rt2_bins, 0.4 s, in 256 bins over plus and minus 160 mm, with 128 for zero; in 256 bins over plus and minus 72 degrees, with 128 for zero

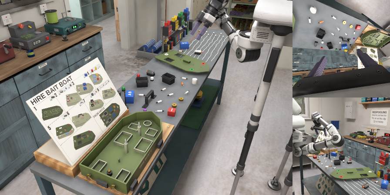R 504 142 356, 40 36 -84, -56 82 8, 94. Base. Camera 152 1383 790, 39 -74 -55, -89 -46 -2

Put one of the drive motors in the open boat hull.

0 146 52 95 123 134 81 152 128 128 128
